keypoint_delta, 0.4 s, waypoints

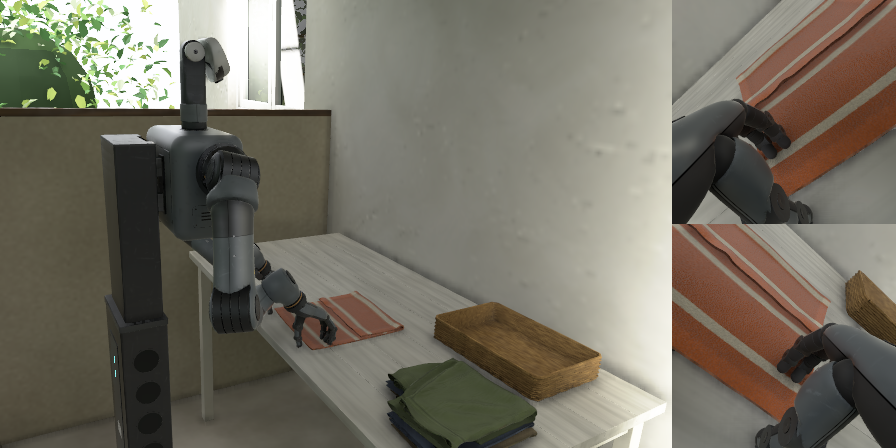R -38 731 1406, 2 100 1, 87 -2 49, 61, tips 17 8 124, 27 85 125, 6 86 124, -16 86 121. L -143 731 1610, 2 100 1, -90 2 -44, 62, tips 17 -8 124, 27 -86 124, 6 -86 124, -16 -86 121. Base. Camera 1548, 1 27 96, 100 -4 0

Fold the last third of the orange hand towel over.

R500504500504499502496499498t500502500i500498500m500497501r500497500 L500504500504500502496500498t500497500i500502501m500502501r500503500 B500500500
